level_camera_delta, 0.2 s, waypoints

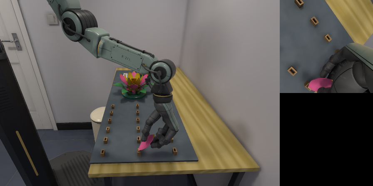R 37 430 435, -56 78 -28, 80 60 5, 20, tips 19 36 148, 31 76 150, 8 76 150, -13 49 80. Base. Camera 509, 0 47 88, 100 0 0

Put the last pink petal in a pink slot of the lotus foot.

R500500500500500500492t500503500i500495500m500495500r500500500 B500500500
